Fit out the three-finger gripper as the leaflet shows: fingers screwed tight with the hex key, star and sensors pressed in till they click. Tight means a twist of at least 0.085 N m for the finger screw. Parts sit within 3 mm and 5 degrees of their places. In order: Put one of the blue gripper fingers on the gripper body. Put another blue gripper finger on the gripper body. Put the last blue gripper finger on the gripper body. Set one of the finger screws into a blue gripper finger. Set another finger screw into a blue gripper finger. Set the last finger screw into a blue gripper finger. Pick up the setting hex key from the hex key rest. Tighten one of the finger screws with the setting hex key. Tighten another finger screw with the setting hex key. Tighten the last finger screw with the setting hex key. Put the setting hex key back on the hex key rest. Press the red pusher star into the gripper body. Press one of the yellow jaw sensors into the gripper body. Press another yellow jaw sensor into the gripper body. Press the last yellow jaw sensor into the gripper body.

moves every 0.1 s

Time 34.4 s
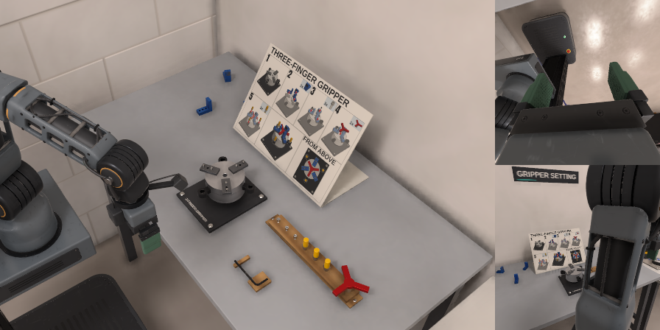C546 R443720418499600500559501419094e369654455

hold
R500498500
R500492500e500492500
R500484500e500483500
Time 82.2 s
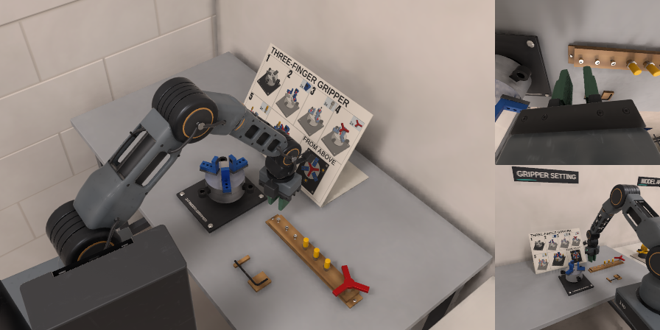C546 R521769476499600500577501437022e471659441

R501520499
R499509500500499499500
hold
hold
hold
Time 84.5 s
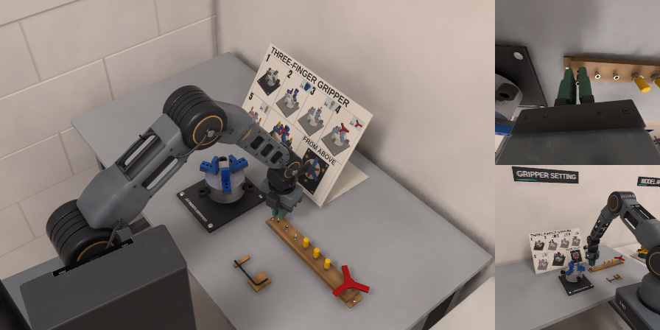C546 R522778475500600500578500437009e475665443

R494455508
R485458521500504500500
R476465534500508500500
R471471541500510501500
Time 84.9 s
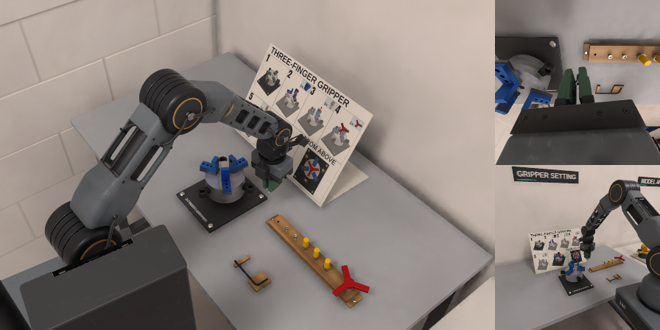C546 R514758486501600500573500431009e466655443

R470475543500510501500
R470477544500509500500
R470480543501509500500
R473495537501508500500
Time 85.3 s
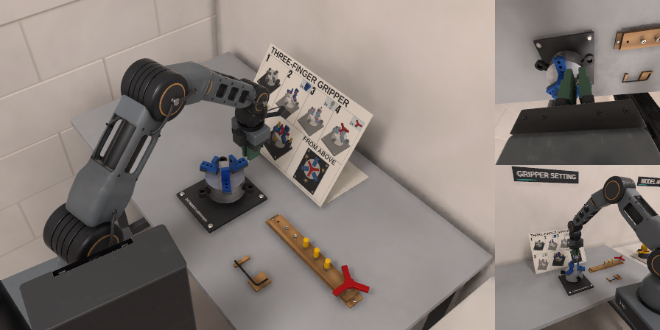C546 R501749505501600500562500422009e457653449

R479511528500506500500
R489521516500503500500
R497521505
R500513500
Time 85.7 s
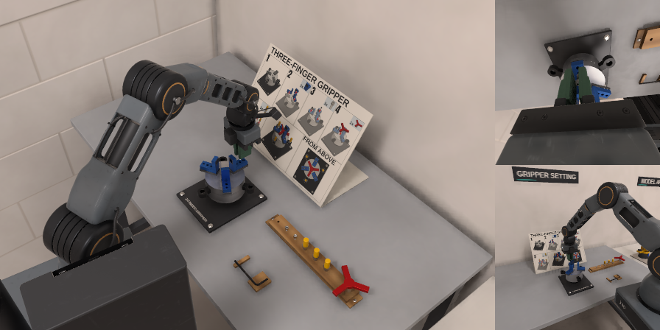C546 R497757511501600500559500419009e456658455

R500505499
hold
hold
hold
R500501500
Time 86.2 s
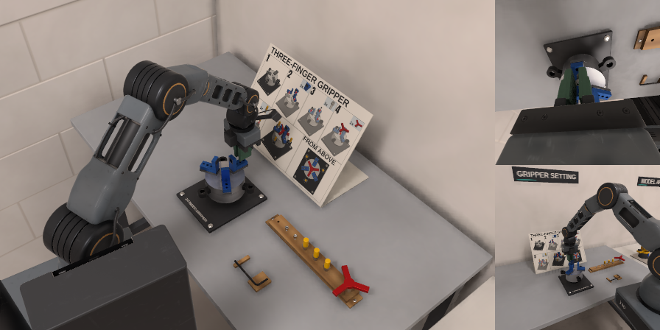C546 R497757511501600500559500419009e456658455

R500502499
R500504499
R500505499
R499507500
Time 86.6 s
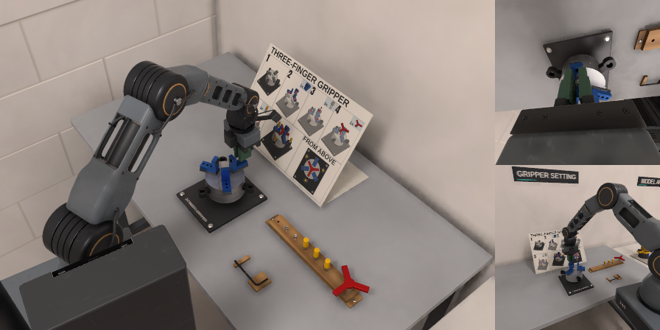C546 R497758511501600500559500419009e456659455

R500500500
hold
hold
hold
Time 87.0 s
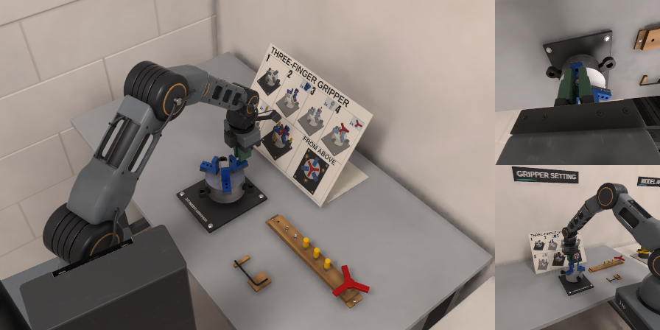C546 R497758511501600500559500419009e456659455

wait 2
R499501500
R498502499
hold
R500501500
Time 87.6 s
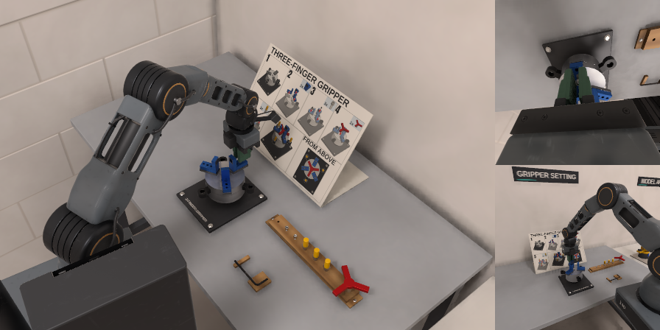C546 R497759510501600500559500419009e456658455

R501500500
R502500500
R501500501
hold
